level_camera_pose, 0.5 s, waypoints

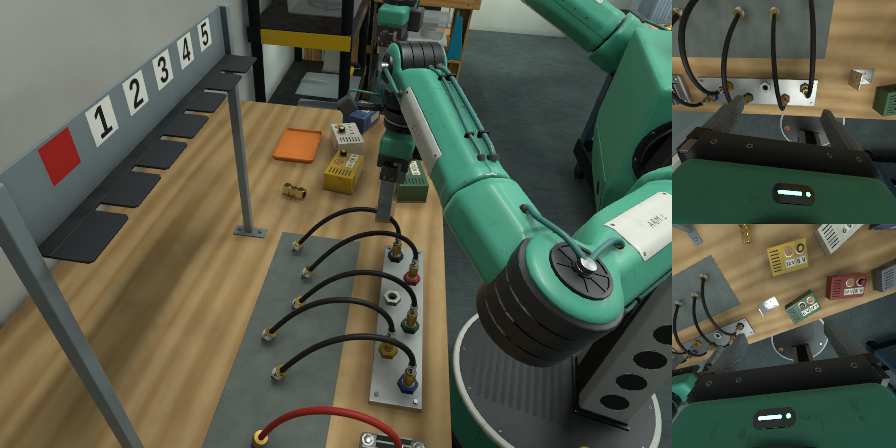R 122 336 877, 0 100 0, 35 0 94, 110. L 111 447 614, -4 100 -7, 32 8 94, 110. Camera 1450, 2 64 76, 100 -4 0
R530584469500600500535500594110 L528612403496600493532508594110

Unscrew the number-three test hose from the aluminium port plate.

L535616414499600500532501595110
